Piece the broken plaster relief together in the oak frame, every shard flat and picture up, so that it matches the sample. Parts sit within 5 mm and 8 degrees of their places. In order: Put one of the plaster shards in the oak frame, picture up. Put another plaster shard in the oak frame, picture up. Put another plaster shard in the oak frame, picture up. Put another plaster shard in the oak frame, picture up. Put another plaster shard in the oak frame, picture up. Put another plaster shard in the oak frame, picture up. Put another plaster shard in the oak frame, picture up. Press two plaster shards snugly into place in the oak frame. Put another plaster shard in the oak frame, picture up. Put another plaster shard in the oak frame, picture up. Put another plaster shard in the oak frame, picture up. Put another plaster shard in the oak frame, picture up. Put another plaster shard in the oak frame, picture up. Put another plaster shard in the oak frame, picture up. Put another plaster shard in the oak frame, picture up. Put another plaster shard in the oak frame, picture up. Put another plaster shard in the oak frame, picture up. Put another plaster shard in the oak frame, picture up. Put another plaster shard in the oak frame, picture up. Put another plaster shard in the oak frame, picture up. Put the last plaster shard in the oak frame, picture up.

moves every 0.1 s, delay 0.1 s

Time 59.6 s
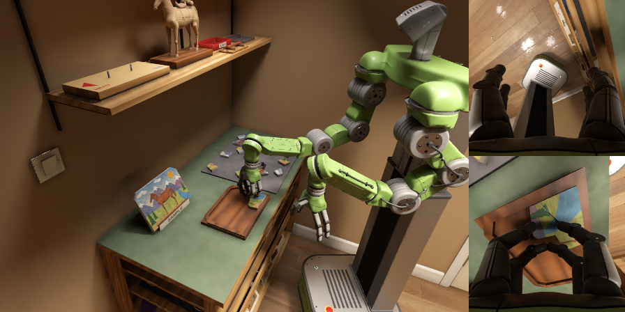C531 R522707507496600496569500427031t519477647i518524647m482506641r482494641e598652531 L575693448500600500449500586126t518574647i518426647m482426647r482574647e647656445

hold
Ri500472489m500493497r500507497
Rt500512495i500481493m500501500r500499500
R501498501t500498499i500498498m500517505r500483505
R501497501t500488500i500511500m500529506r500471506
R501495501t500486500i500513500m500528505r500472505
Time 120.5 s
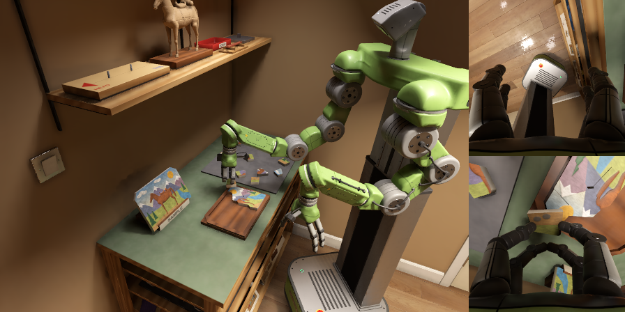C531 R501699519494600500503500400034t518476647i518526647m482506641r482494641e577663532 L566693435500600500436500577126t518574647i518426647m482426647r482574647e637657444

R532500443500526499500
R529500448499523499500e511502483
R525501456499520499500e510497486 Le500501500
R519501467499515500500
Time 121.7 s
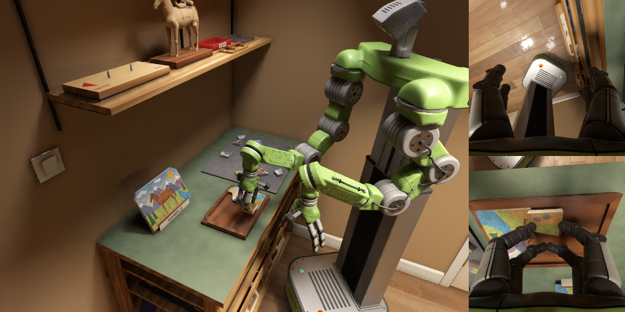C531 R519702486495600502454500411034t518476647i518526647m482506641r482494641e585665522 L566693435500600500436500577126t518574647i518426647m482426647r482574647e637657444

hold
hold
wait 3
R500500501
hold
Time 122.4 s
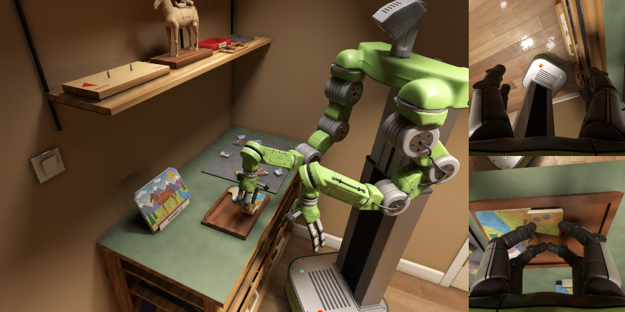C531 R519702487495600503453500412034t518476647i518526647m482506641r482494641e585665522 L566693435500600500436500577126t518574647i518426647m482426647r482574647e637657444

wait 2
R500500500
R499501499
R499504500
R500506500
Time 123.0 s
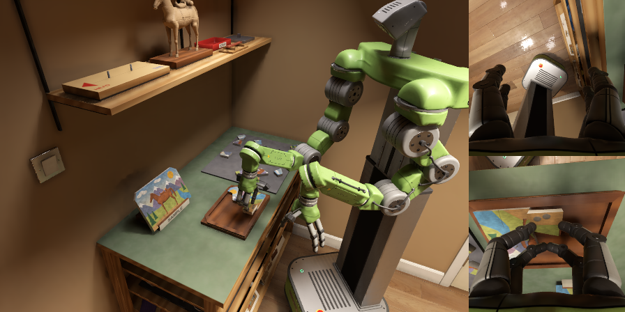C531 R518703486495600503453500412034t518476647i518526647m482506641r482494641e584665522 L566693435500600500436500577126t518574647i518426647m482426647r482574647e637657444

R501507501
R501507500
R502505501
R504503502
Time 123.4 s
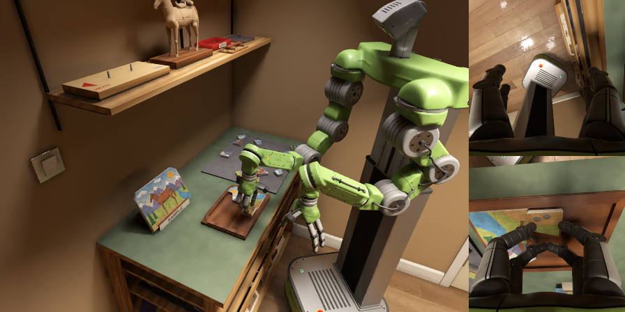C531 R518706486495600503453500412034t518476647i518526647m482506641r482494641e585667522 L566693435500600500436500577126t518574647i518426647m482426647r482574647e637657444

R504501502
R503501502
hold
hold
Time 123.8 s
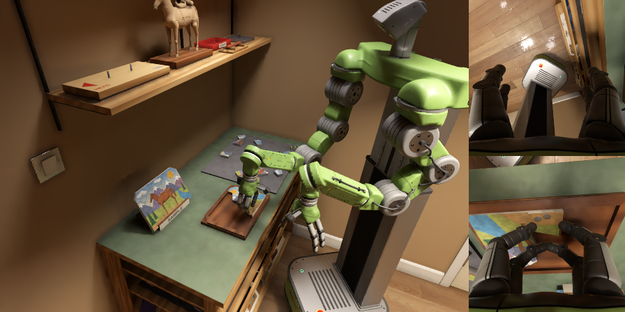C531 R519707487495600503453500412034t518477647i518527647m482506641r482494641e586667523 L566693435500600500436500577126t518574647i518426647m482426647r482574647e637657444

hold
Rt501516494i500473490m500497499r500503499
R502499501t501503498i500488496m500511503r500489503
R502498501t501488500i500506499m500528506r500472506
R502497501t501483500i500513499m500533505r500467505
R501495501t500482500i500515499r500475503
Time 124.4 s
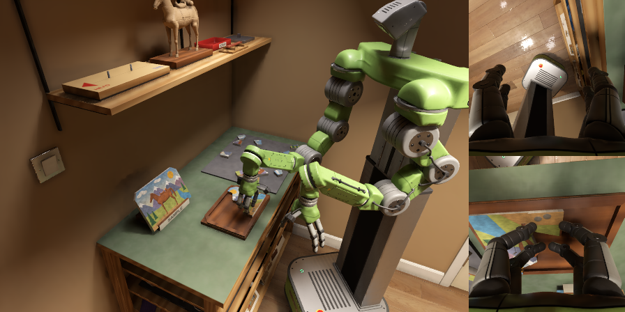C531 R519707487495600503453500412039t518473646i518528647m482521645r482479645e586667523 L565693435500600500436500577126t518574647i518426647m482426647r482574647e637657444

R500493501t500491500i500511500
R500489503i500504500m500505500
R500486508500498499500
R498486525500493500500t500501500
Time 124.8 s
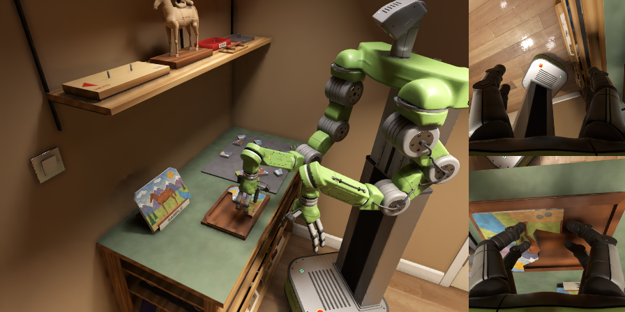C531 R519703488495600502454500411065t519459646i518541647m482540646r482461647e585665523 L566693435500600500436500577126t518574647i518426647m482426647r482574647e637657444

R497489544500487500500
R496493557500483500500
R495497564500482500500
R494500566501481500500
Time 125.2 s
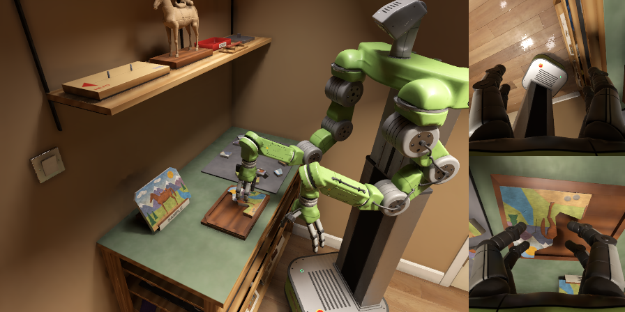C531 R517699507495600501472499404064t519460646i518540647m482540646r482461647e589665532 L566693435500600500436500577126t518574647i518426647m482426647r482574647e637657444

R494500566501481500500
R495500565501481500500
R498500566501481500500
R502500566501480500500
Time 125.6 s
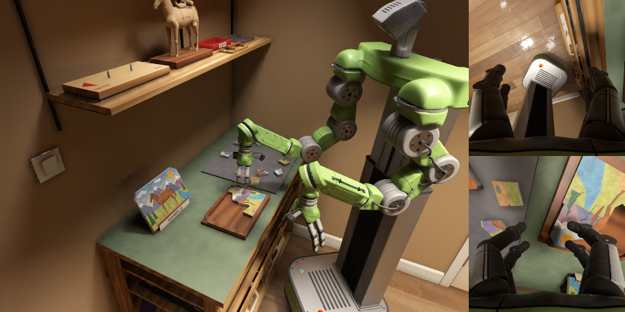C531 R514699535495600499500499400064t519460646i518540647m482540646r482461647e590663540 L565693435500600500436500577126t518574647i518426647m482426647r482574647e637657444

R505499566501480500500
R509500565501481500500
R511500565501481500500
R513499565501481500500
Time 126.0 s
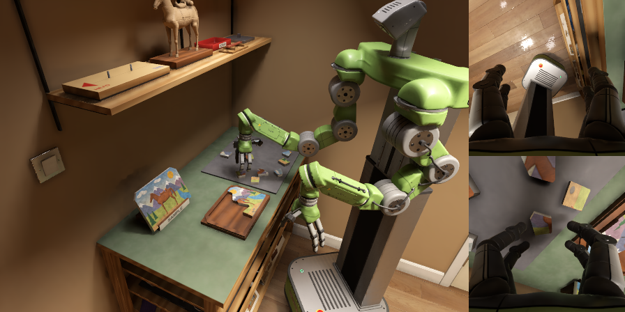C531 R517699562495600497528499404064t519460646i518540647m482540646r482461647e591661548 L566693435500600500436500577126t518574647i518426647m482426647r482574647e637657444

R513499563502481500500
R512502556502483500500
R510505546501486500500
R507510532501491500500
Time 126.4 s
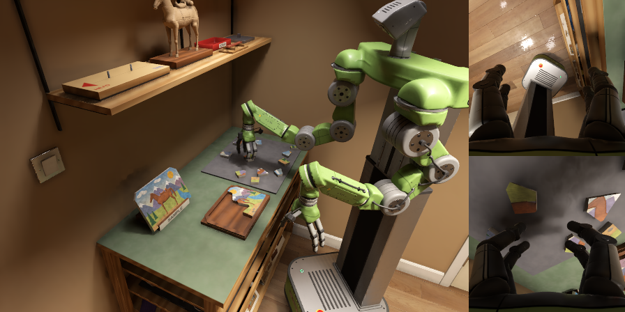C531 R521700588496600496552499415064t519460646i518540647m482540646r482461647e589658556 L566693435500600500436500577126t518574647i518426647m482426647r482574647e637657444

R505514519501495500500
R503512508
R501507502501499501500
R501504500
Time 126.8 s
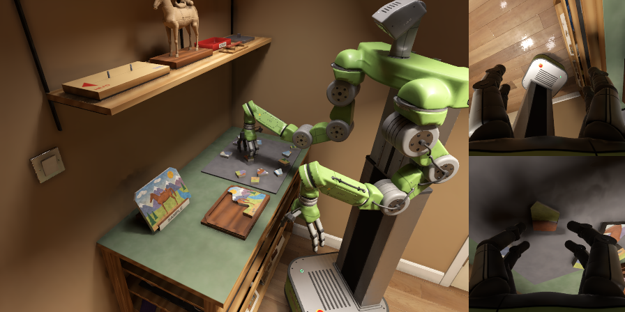C531 R523705595496600496558499419064t519460646i518540647m482540646r482461647e589659558 L565693435500600500436500577126t518574647i518426647m482426647r482574647e637657444

R501503499
R501502499
hold
R501500500
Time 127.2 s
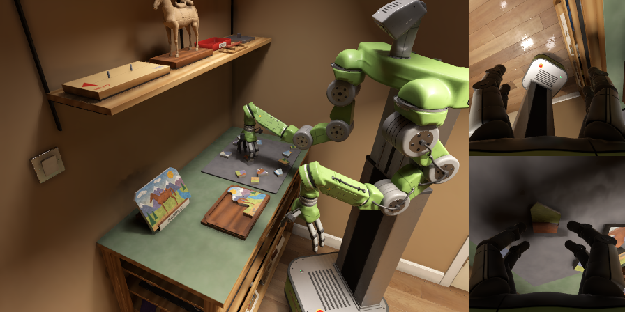C531 R523707595496600497558500419064t519460646i518540647m482540646r482461647e589660557 L566693435500600500436500577126t518574647i518426647m482426647r482574647e637657444

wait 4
R501499499
hold
hold
R501498499
hold
R501499499
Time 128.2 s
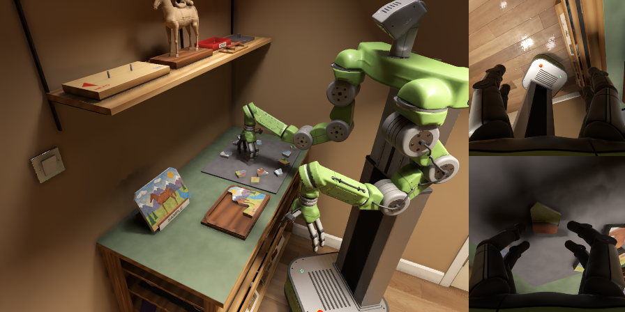C531 R523707595496600497558500419064t519460646i518540647m482540646r482461647e590660557 L565693435500600500436500577126t518574647i518426647m482426647r482574647e637657444

R500502499t500505500i500494500m500494500r500506500
R499506499t500511500i500489500m500489500r500511500
R499508499t500512500i500488500m500488500r500512500
R501507499t500512500i500488500m500488500r500512500
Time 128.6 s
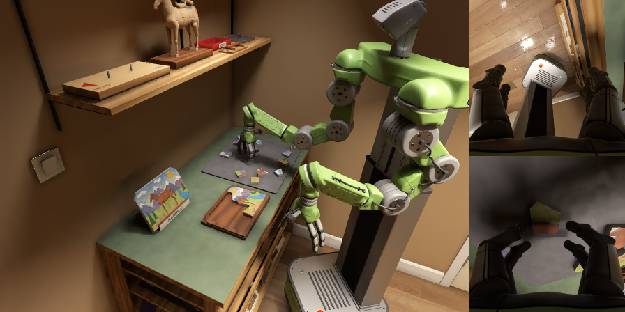C531 R522709595496600497558500419051t519467646i518534647m482533647r482467647e589661557 L566693435500600500436500577126t518574647i518426647m482426647r482574647e637657444

R501504500t500512500i500488500m500488500r500512500
Rt500502500i500497500m500498500r500503500
Rt500507498i500489497m500491498r500509497
Rt500508497i500486496m500490497r500510496
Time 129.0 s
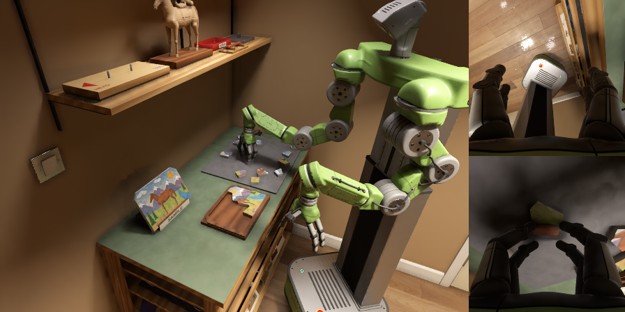C531 R522710595495600497558500419035t519476647i518527647m482523647r482477647e589661557 L566693435500600500436500577126t518574647i518426647m482426647r482574647e637657444

Rt500510498i500485497m500489497r500511497
Ri500485497m500492498r500508498
Rt500510497i500484495m500494498r500506498
Rt500511496i500482494m500495498r500505498
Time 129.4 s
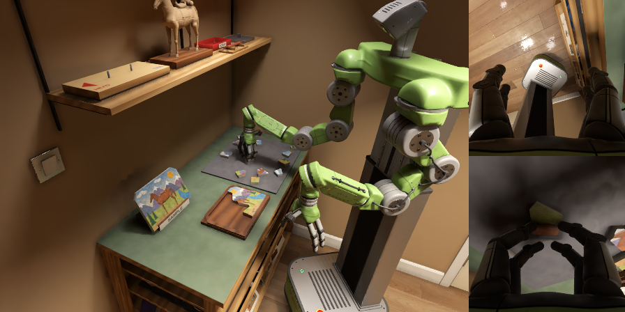C531 R522709595496600497558500419032t519477647i518525647m482512644r482488643e589661557 L566693435500600500436500577126t518574647i518426647m482426647r482574647e637657444

Rt500512496i500481494m500495498r500505498
R502498499t500513496i500480494r500504499
R502491499t500514496i500478493m500496499r500504499
R500481492500501500500t500515495i500477492m500496498r500504498
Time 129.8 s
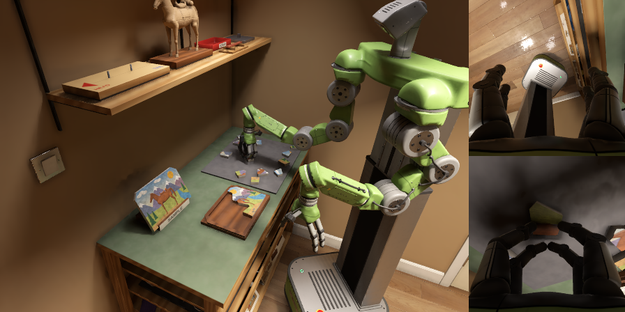C531 R522709594496600497558500419032t519477646i518525647m482508642r482493641e589661557 L565693435500600500436500577126t518574647i518426647m482426647r482574647e637657444

R497471478500505500500t500516494i500476491m500495498r500505498
R494473462500509500500t500517493i500475490m500494497r500506497
R491485447500512500500t500518493i500474490m500493497r500507497
R489496438500514500500t500519493i500472489m500492496r500508496
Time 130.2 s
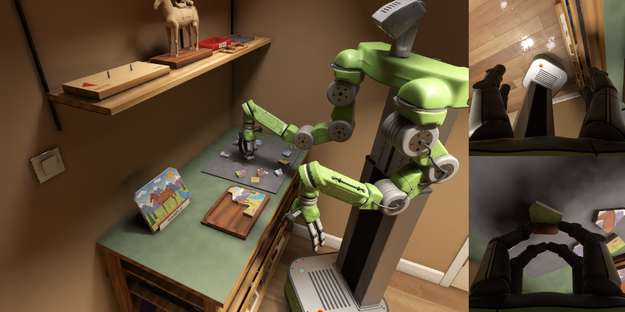C531 R520699583495600498550500414032t518477647i518525647m482507641r482494641e590659552 L566693435500600500436500577126t518574647i518426647m482426647r482574647e637657444

R489500436499515500500
R490500436499515500500
R491499437499515500500
R492499437499515500500
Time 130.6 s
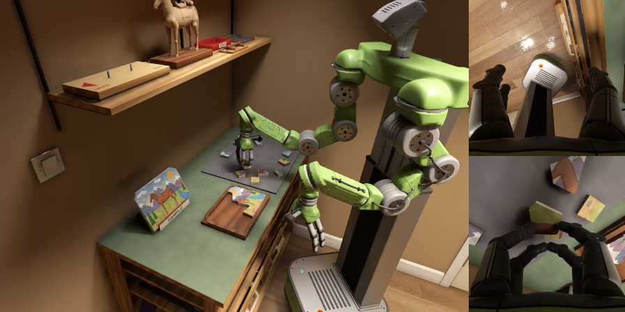C531 R516699556495600499531501405032t518477647i518525647m482506641r482495641e591662544 L565693435500600500436500577126t518574647i518426647m482426647r482574647e637657444

R492499436499516500500
R492500436499516500500
R491499436499515500500
R491499437499515500500
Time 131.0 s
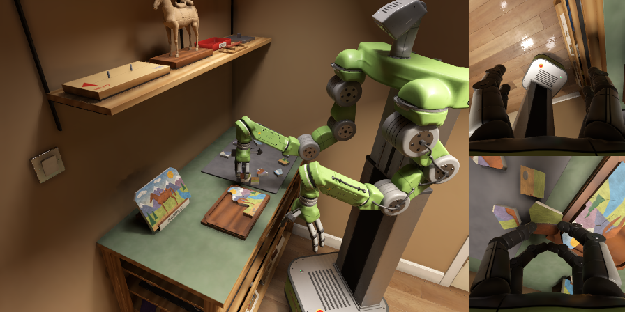C531 R512699529495600500508501400032t518477647i518525647m482506641r482495641e586663536 L566693435500600500436500577126t518574647i518426647m482426647r482574647e637657444

R492499437499515501500
R493499441499514501500
R494499448499512501500
R495499458499510500500
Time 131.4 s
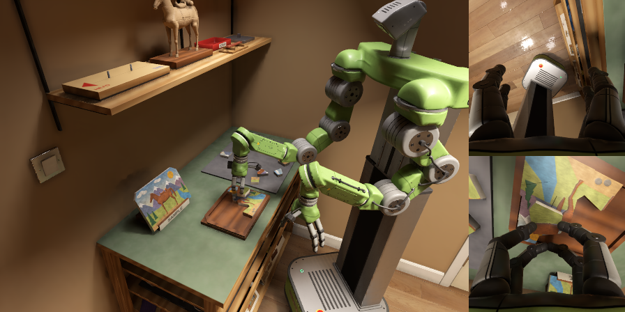C531 R509699503495600502487501401032t518477647i518525647m482506641r482495641e580663526 L565693435500600500436500577126t518574647i518426647m482426647r482574647e637657444

R496500468499507500500
R497501480499505501500
R499502490
R500502496499501500500
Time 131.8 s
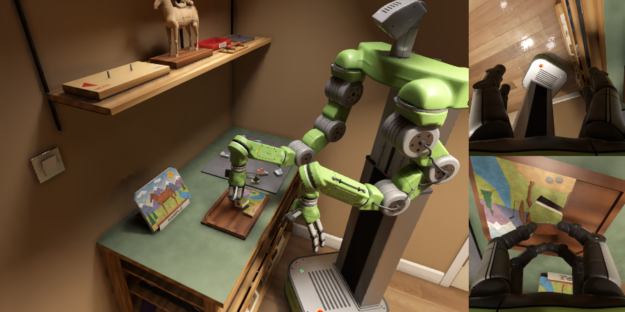C531 R507700491495600502477501403032t518477647i518525647m482506641r482495641e577662521 L565693435500600500436500577126t518574647i518426647m482426647r482574647e637657444

R501502499
R501503500
R501502501
R500501501
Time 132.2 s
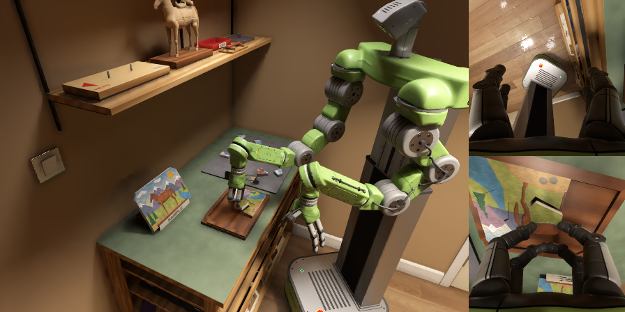C531 R507702490495600501477500403032t518477647i518525647m482506641r482495641e577662521 L566693435500600500436500577126t518574647i518426647m482426647r482574647e637657444

hold
hold
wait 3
R501500501
hold
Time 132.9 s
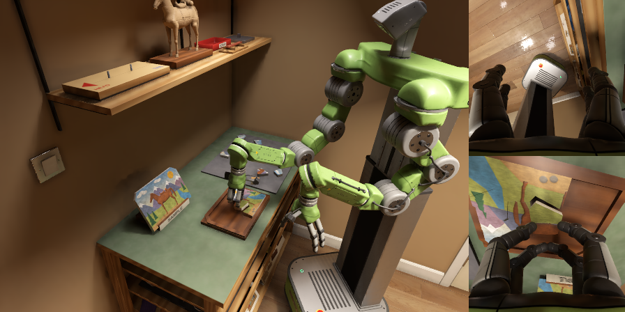C531 R507702491495600501477500403032t518477647i518525647m482506641r482495641e577662521 L566693435500600500436500577126t518574647i518426647m482426647r482574647e637657444

hold
hold
R501500500500501500500
R500501499500502500500
R500504499
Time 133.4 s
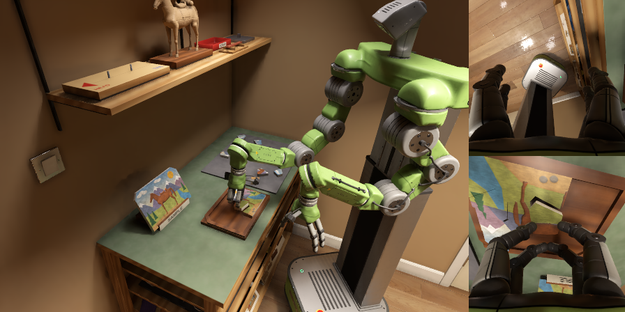C531 R507702490495600501475500403032t518477647i518525647m482506641r482495641e576662521 L566693435500600500436500577126t518574647i518426647m482426647r482574647e637657444

R501506500
R501507501
R501507501
R504505502
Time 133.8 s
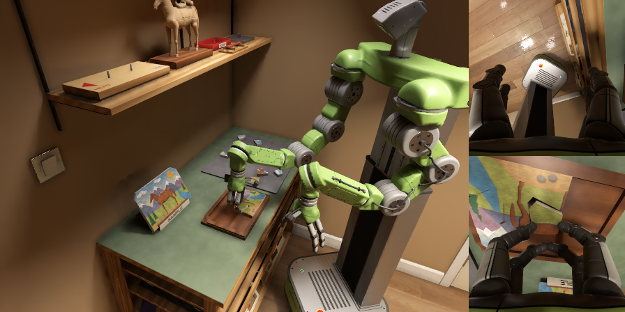C531 R507706490496600501475500403032t518477647i518525647m482506641r482495641e577663522 L566693435500600500436500577126t518574647i518426647m482426647r482574647e637657444

R507503503
R507502502
R504501501
R502500501
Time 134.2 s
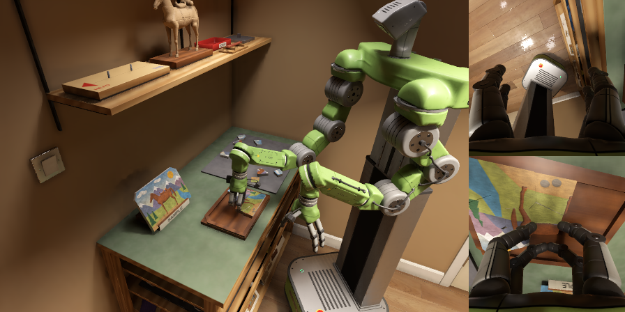C531 R509707491495600501475500403032t518477647i518525647m482506641r482495641e579665522 L566693435500600500436500577126t518574647i518426647m482426647r482574647e637657444

R502500501500500500500
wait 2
Rt500516494i500474490m500495498r500504498
R502499501t500504498i500489496m500509503r500490503
R502498500t500489500i500507499m500526505r500473506
R502497501t500484500i500513499m500531505r500468505
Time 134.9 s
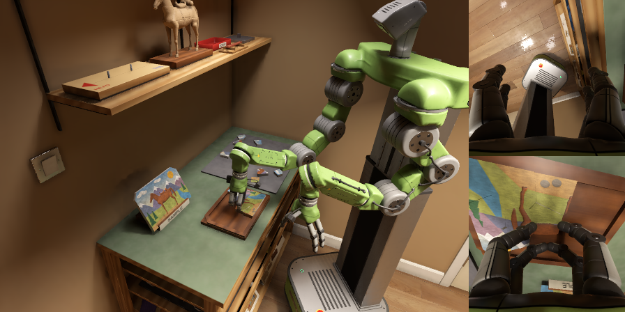C531 R509707491495600501475500403032t518477646i518525647m482509642r482491642e579665522 L565693435500600500436500577126t518574647i518426647m482426647r482574647e637657444

R502496501t500483500i500516500r500475503
R501494501t500491500i500511500
R500489503t500498500i500504500
R500485509
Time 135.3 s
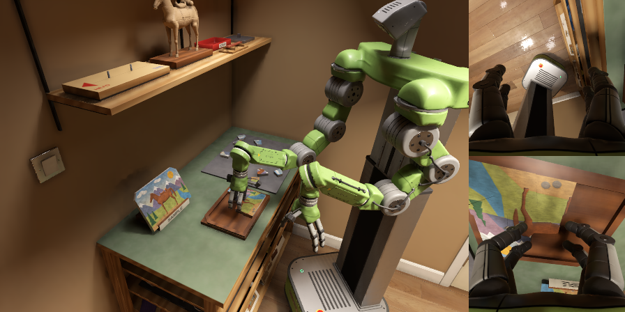C531 R509705491495600501475500403062t518461646i518539646m482537647r482463647e579664523 L566693435500600500436500577126t518574647i518426647m482426647r482574647e637657444

R501485526500501500500
R501489544500502500500
R501494558500502500500
R501498565500502500500
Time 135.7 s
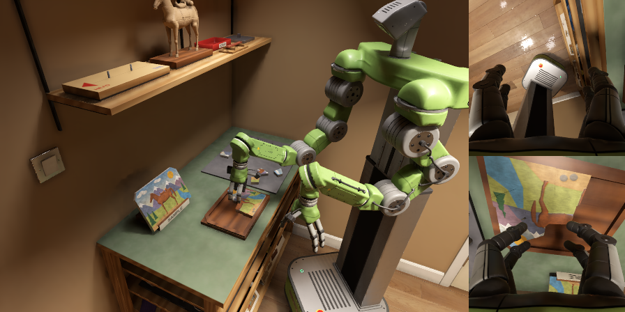C531 R509699505495600501473500404061t518462646i518539646m482538647r482462646e581664529 L566693435500600500436500577126t518574647i518426647m482426647r482574647e637657444

R501499567501503500500
R500500567501503499500
R500500567501503499500
R501500567501503500500
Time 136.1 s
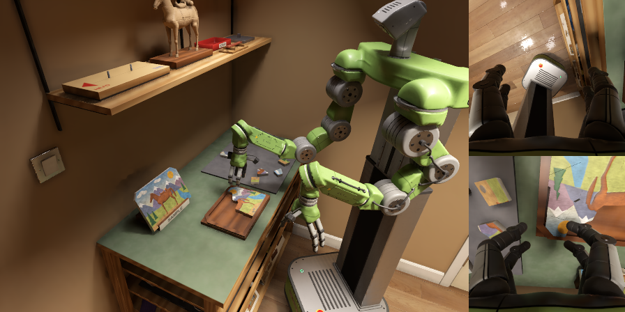C531 R508699533495600501470499405061t518462646i518539646m482538647r482462646e583664539 L566693435500600500436500577126t518574647i518426647m482426647r482574647e637657444

R501500567
R501499567501502500500
R501499567501503500500
R501500567501503500500
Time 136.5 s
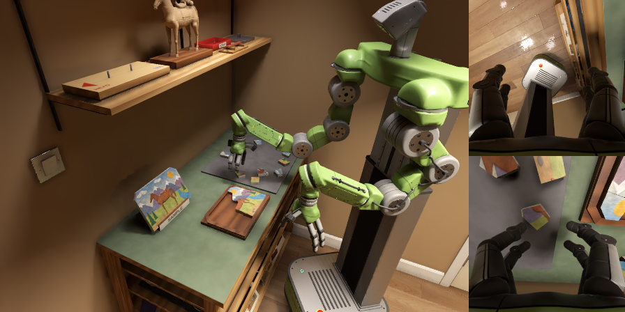C531 R508699561495600501466499406061t518462646i518539646m482538647r482462646e582663548 L566693435500600500436500577126t518574647i518426647m482426647r482574647e637657444

R500499566501502500500
R500499566501502500500
R501499567501503500500
R501499566501503500500
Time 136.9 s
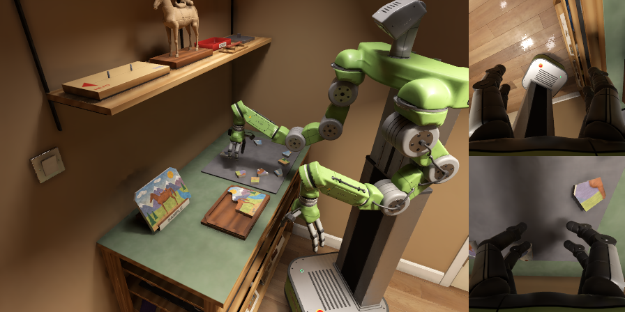C531 R508699590496600501463499407061t518462646i518539646m482538647r482462646e577659560 L565693435500600500436500577126t518574647i518426647m482426647r482574647e637657444

R501499566501503501500
R501499566
R501498566501502501500
R501498564502503501500
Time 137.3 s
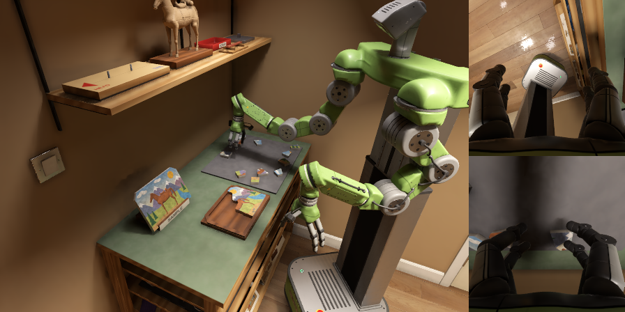C531 R508700618496600501460499408061t518462646i518539646m482538647r482462646e571652575 L565693435500600500436500577126t518574647i518426647m482426647r482574647e637657444

R500500557502503501500
R500503548
R501508533501501501500
R501513519
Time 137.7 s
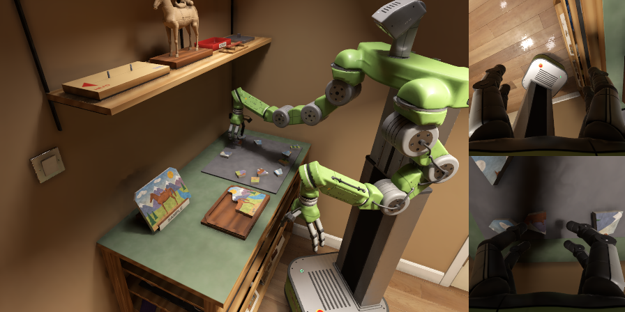C531 R508701641496600501457499410061t518462646i518539646m482538647r482462646e566642588 L565693435500600500436500577126t518574647i518426647m482426647r482574647e637657444

R500512507
R499507501
R500505499
R500503499
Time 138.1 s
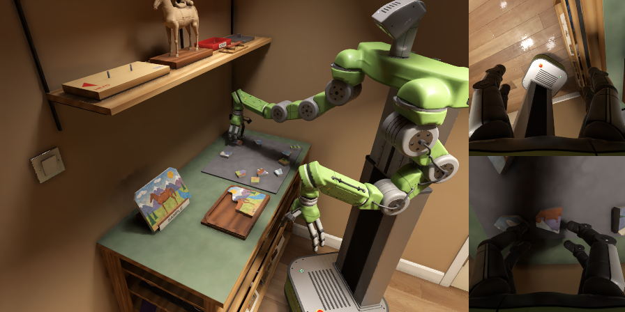C531 R508706645495600502457500410061t518462646i518539646m482538647r482462646e566641590 L565693435500600500436500577126t518574647i518426647m482426647r482574647e637657444

hold
R501500499
hold
hold
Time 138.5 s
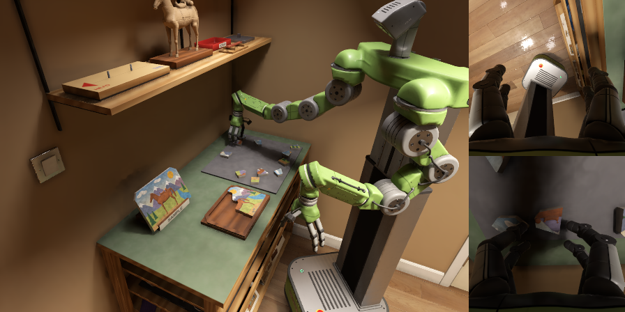C531 R507707645495600502457500410061t518462646i518539646m482538647r482462646e566641589 L565693435500600500436500577126t518574647i518426647m482426647r482574647e637657444

hold
hold
hold
R501498498
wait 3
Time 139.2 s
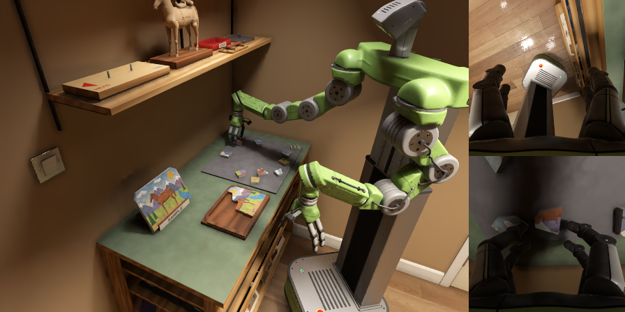C531 R507707644495600502457500410061t518462646i518539646m482538647r482462646e566641589 L565693435500600500436500577126t518574647i518426647m482426647r482574647e637657444

R499503498500501500500t500506500i500494500m500494500r500506500
R498507498t500511500i500489500m500489500r500511500
R499508498t500512500i500488500m500488500r500512500
R500505499t500512500i500488500m500488500r500512500
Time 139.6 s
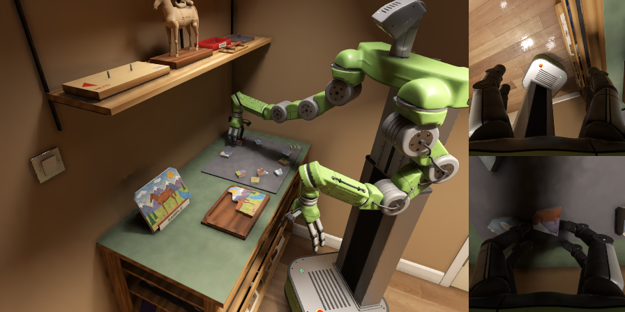C531 R506709644495600502456500410044t518471647i518531646m482530647r482470647e565641589 L565693435500600500436500577126t518574647i518426647m482426647r482574647e637657444

R501502499t500512500i500488500m500488500r500512500
Rt500505500i500495500m500496500r500504500
R501501498t500508498i500489497m500490497r500510497
Rt500508497i500488496m500490496r500510496
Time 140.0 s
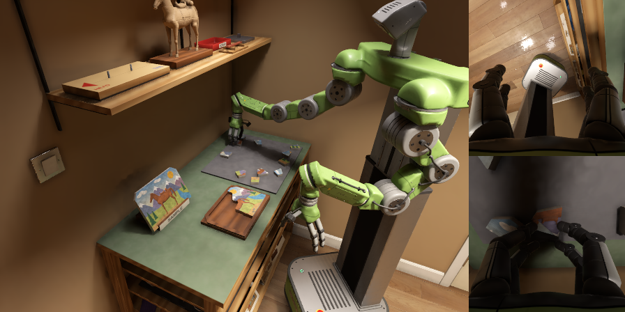C531 R506709644495600502456500410030t518478647i518524647m482520646r482480646e565640590 L566693435500600500436500577126t518574647i518426647m482426647r482574647e637657444

Rt500509497i500487496m500489496r500511496
Rt500511497i500486496m500492498r500508498
Rt500512496i500484495m500494498r500505498
Ri500483495m500495499r500504499
